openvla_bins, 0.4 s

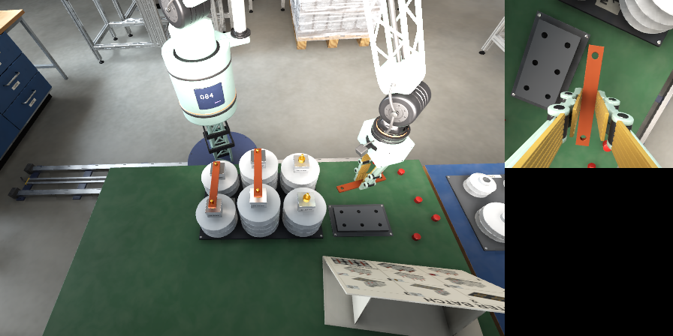R 380 41 867, 7 57 82, -26 -78 57, 23. Base. Camera 852, -6 -57 -82

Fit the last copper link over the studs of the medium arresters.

93 112 97 124 95 80 0 128 128 128
